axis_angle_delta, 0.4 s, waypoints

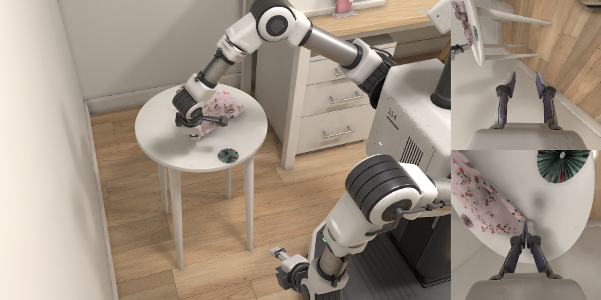R 579 -383 671, -15 -39 -91, 33 85 -41, 1. L 484 91 621, 7 -78 -62, -14 61 -78, 40. Camera 812 688 1662, -21 -69 -70, -96 29 0

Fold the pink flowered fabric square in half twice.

right position: 0.5 1.3 -2.6; rotation: -0.94 0.33 0.07 6.4; gripper: 0.0
left position: 0.0 0.0 0.0
